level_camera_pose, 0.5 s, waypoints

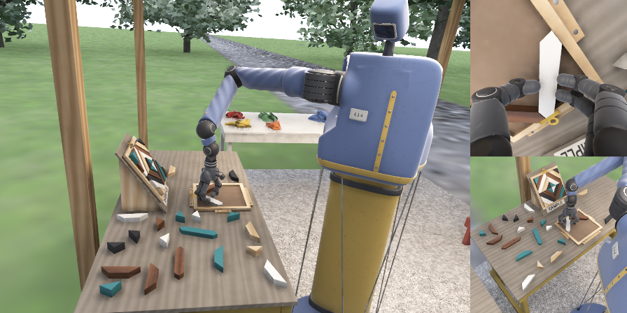R -81 790 1472, 0 100 -1, -60 -1 -80, 26, tips 0 -25 159, 15 23 160, -15 23 160. Base. Camera 1659, 2 35 94, 100 -6 0
R480698618500600499440499420026t500500500i500500500m500500500 B500500500

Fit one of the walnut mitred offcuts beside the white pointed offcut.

R478693612500600499449499414033t500497500i500504500m500504500
